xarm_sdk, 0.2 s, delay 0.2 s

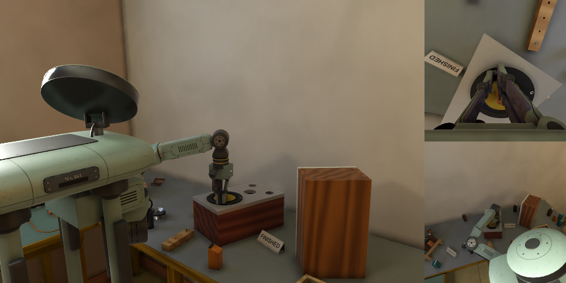R 674 17 172, 0 0 -100, -27 96 0, 7. Base. Camera -331 -899 701, 71 67 -21, 69 -73 -3
arm.set_servo_cartesian([674.0, 17.0, 171.9, -180.0, -0.1, -164.4])
arm.set_gripper_position(48)
base.move(0.0, 0.0, 0.0)

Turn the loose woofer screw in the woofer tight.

arm.set_servo_cartesian([673.9, 12.6, 171.9, -180.2, 0.0, -210.9])
arm.set_gripper_position(120)
